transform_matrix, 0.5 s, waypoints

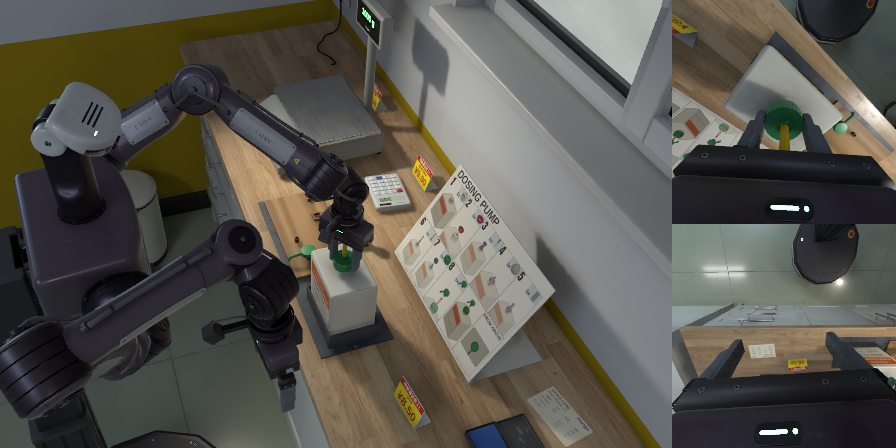R 265 -356 1288, 0 0 -100, 0 100 0, 110. L 547 -31 1115, 0 0 -100, -52 86 0, 47. Base. Camera 71 -966 2248, 31 64 -70, 91 -41 3
right matrix: -1.000 -0.001 -0.003 0.265 -0.001 1.000 0.000 -0.356 0.003 0.000 -1.000 1.288; gripper: 0.110
left matrix: -0.856 -0.517 -0.001 0.547 -0.517 0.856 -0.005 -0.031 0.003 -0.004 -1.000 1.115; gripper: 0.047
base: 0.000 0.000 0.000

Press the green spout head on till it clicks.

right matrix: -1.000 -0.001 -0.002 0.265 -0.001 1.000 -0.001 -0.357 0.002 -0.001 -1.000 1.288
left matrix: -0.864 -0.504 0.001 0.546 -0.504 0.864 -0.008 -0.032 0.003 -0.007 -1.000 1.115; gripper: 0.060
